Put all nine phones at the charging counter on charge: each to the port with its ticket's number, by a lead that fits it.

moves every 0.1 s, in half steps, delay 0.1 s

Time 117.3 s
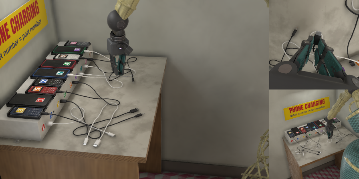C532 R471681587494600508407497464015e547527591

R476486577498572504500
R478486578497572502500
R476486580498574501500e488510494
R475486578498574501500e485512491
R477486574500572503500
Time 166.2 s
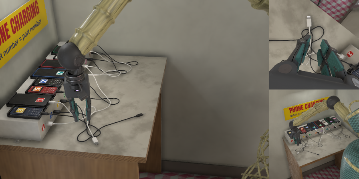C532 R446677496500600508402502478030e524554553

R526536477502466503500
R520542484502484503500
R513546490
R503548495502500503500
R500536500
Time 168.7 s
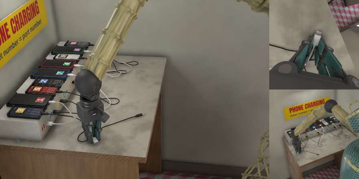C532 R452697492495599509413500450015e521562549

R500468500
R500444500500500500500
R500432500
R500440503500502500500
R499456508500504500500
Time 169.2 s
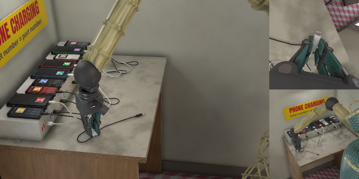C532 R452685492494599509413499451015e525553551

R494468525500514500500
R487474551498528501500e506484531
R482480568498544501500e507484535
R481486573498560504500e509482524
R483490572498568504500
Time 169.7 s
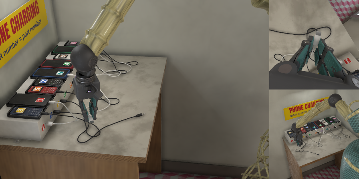C532 R449678502495599509405498470015e526549557

R484490571498570504500
R483488572500572503500
R483488572500572503500
R483490569500572503500
R483490569500572503500
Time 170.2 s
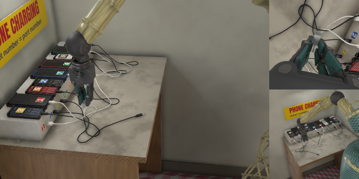C532 R445676521499600509406496535015e529545561

R483488569498572501500
R483488569498572501500e502498519
R481490570498572501500
R483490572498572501500
R485494568498568501500
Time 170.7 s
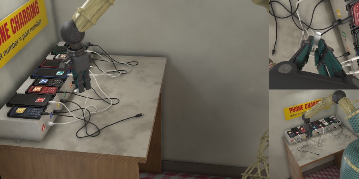C532 R440673540504600507450496586015e530544565

R486498560500562500500
R488510550499552498500
R490520539499542498500
R495534527499532498500
R499548511499528498500
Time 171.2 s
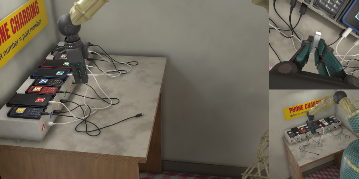C532 R436675556508600502505498600015e527548568

R495556504499522498500
R491554502499512498500
R486542501498504497500
R477522503
R477506503497500500500
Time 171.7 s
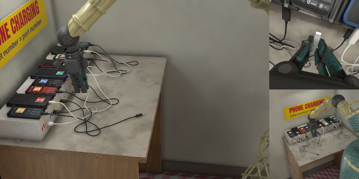C532 R434688558510599499518499598015e523557568

hold
hold
hold
hold
R494500499
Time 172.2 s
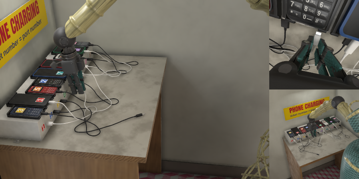C532 R431688558510599498518500598015e521560569

R488500501
R486500501
R488500501
R490500500
R488498501
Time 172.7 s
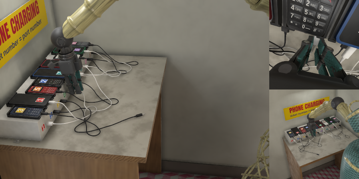C532 R428689559511599498518500598015e520562569

R488498501
R484498502501500502500
R478500504501500504500
R475500504
R475500504
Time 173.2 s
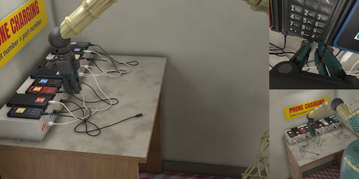C532 R426688559512599498518500598015e519565568

R480500503
R493498501
R500498500
R502498499501500502500
hold
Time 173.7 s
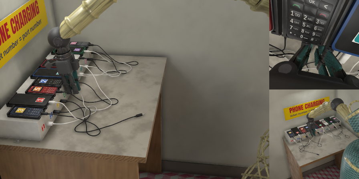C532 R425689559510599498518500598015e519565568

R502498499
hold
hold
hold
R502498499500500500515
hold
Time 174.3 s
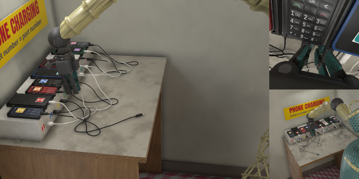C532 R425689559510599499518500598019e519565568

hold
hold
R503484500
R504458499500502500500
R506436498500508500500
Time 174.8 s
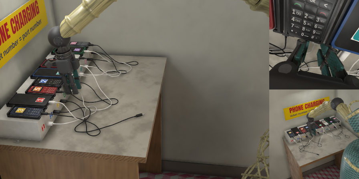C532 R426685559510599498519500598030e521562568

R506432498502516499500e521458504
R510442497502522499500
R513458495502526499500
R525472486503534500500
R540486476504546499500
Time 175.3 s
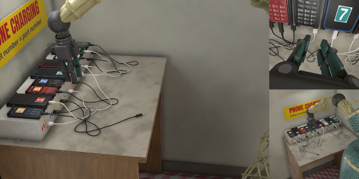C532 R429671558510599498540498592030e526551567

R549496469504556499500
R555506467503564500500
R558512467503570500500
R558514467504572499500
R557514466503572500500
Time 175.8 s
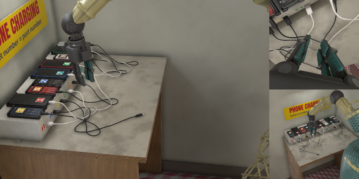C532 R443673550509600495582496558030e531541557

R556512464503572500500
R557512466503570500500
R557514466501570502500
R557516466501572502500
R557514466501572502500
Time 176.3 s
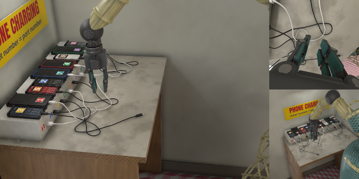C532 R459677539503600493599496487030e540532536

R557512466501570502500
R557514466500570503500
R557514466500570503500
R557516466500572503500e533488448
R558516464500568503500e529484472
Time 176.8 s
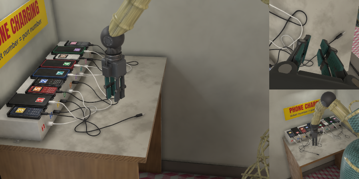C532 R475681530496600494569498428030e549529519

R564520462500560503500e527482479
R560524466500546503500e522490473
R548526470500528503500e513498477
R534530478500512503500
R518534491500504503500
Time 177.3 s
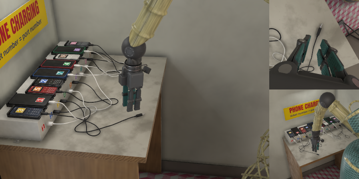C532 R488687522492600496539499408030e554526514

R508528497
R502512499
hold
hold
hold
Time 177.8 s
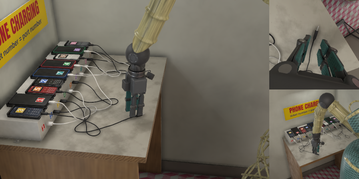C532 R489691521491599496538500408030e552528514

R501516502500498500491
R501528502
R500530503
R498522501
R500512500
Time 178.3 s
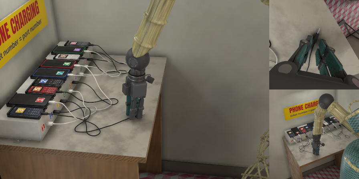C532 R489697522491599496539500408021e548532516

hold
hold
R500504500501500502479
hold
hold
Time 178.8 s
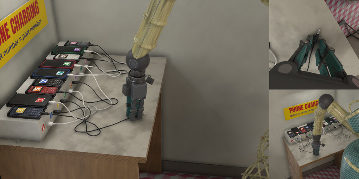C532 R490697522491599496539500408009e548532516

R500502500
hold
hold
R500492500
R498476501
R491464505500496500500
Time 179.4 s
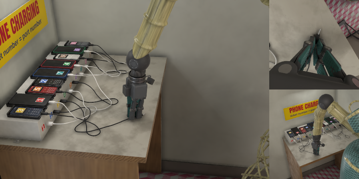C532 R489696522490599496539500408008e549531515

R477462513500486500500
R460466521503470500500
R448472528503450500500
R448478528504436502500
R453482527504430502500
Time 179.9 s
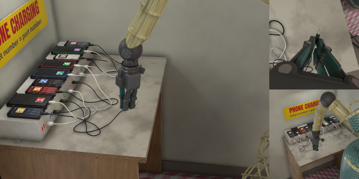C532 R480687527491599495564502423008e548528524

R454484526504428502500e476500570
R454482523504428502500e477502571
R456482522504430502500e479504567
R456482525503430500500e479506567
R456484525503430500500e477510568
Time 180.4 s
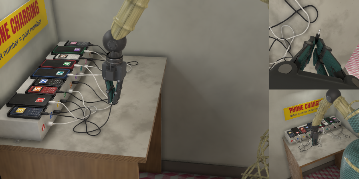C532 R468683534493600493598505480008e542528542

R457484523503428500500e479514567
R456484525504428499500e479518567
R456482525503430498500e479522567
R457482523502430499500
R456484522502428499500
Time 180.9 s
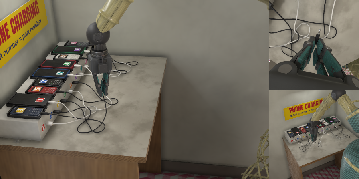C532 R457679540498600493592504540008e538532557

R456484525502428499500
R454484523503428498500
R454484523502430496500
R450482527502434496500
R451486528500446497500
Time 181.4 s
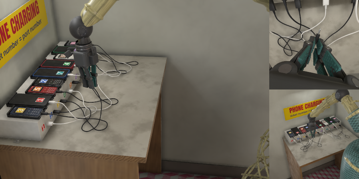C532 R443674547505600496541502591008e531543574

R457494523502466499500
R467504516500482497500
R479514506500492497500
R482520504500498497500
R474512505500500497500
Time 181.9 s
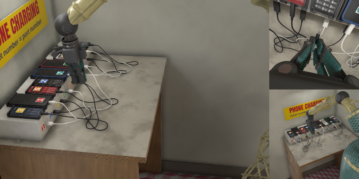C532 R434675552509600498518501598008e526552576

R475504504
R487500500502500499500
hold
hold
hold
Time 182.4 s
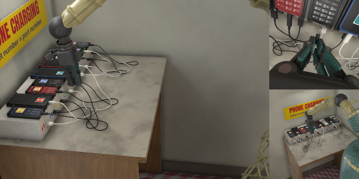C532 R430676553511599498518500598008e524555575

hold
R495500497
R489498493
R489498496
R490498500
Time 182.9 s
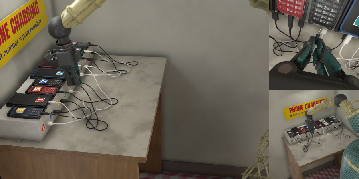C532 R429676552511599498518500598008e523556574

R491500502
R490500500e498510507
R489500499
R488500501
R487500503
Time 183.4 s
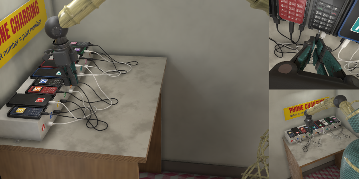C532 R426676553511599498518500598008e522559574

R487500503500500503500
R484500502
R484500502
R488500501
hold
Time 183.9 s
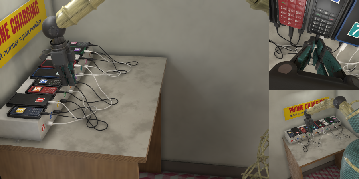C532 R424676553511599498518500598008e521562574

R494500502
R500500500
hold
R500500500500500500500
hold
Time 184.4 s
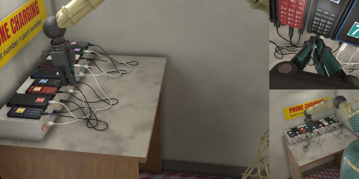C532 R424676553510599498518500598008e522561574

hold
R500500500500500500538
hold
hold
hold
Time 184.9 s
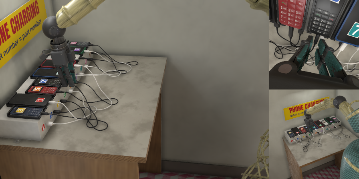C532 R424676553510599498518500598042e521561574

R502494499
R503474498500500503500
R506452498501500504500
R514440499501500504500
R522442496501500504500
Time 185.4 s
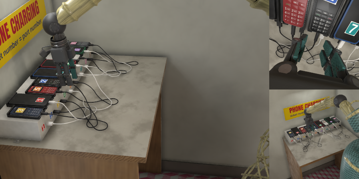C532 R424669553508600498518500598046e525554575

R532446493501500504500
R542448492501500504500
R555450490
R564452488502500503500
R567456488502500503500e551432511
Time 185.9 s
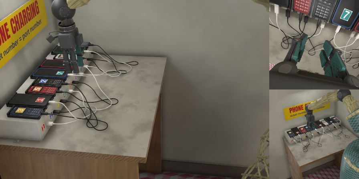C532 R434656551504600499518500598046e533540576

R567458488501500504500
R555466490
R542474492500500503500
R521488494
hold
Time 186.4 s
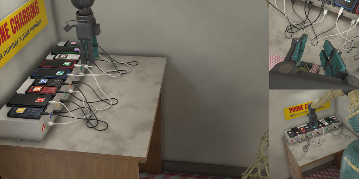C532 R450646548500600500518500598046e546524578

R500500500
R500500500
hold
hold
hold
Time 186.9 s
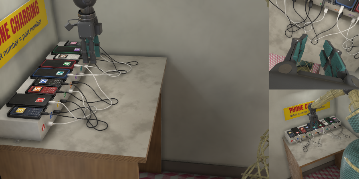C532 R450646548500600500518500598046e547523578

hold
hold
hold
hold
hold
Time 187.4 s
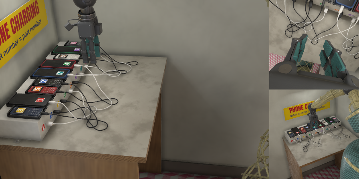C532 R450646548500600500518500598046e547523578

hold
hold
hold
hold
